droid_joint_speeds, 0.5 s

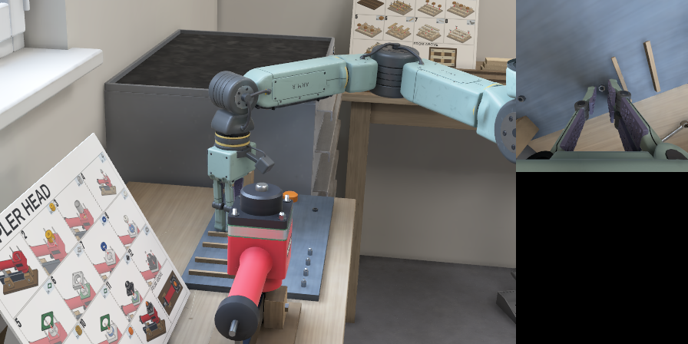R joints 69 94 -91 98 -86 88 -111, 721 -177 19, 0 0 -100, 63 77 0, 19. Torso joints 601. Base. Camera 842 1219 628, -11 -93 -34, -99 11 3

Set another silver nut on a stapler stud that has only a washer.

[-0.01, 0.00, 0.00, -0.01, 0.00, 0.01, -0.01, 1.00, 0.000, 0.000, 0.000, 0.000]
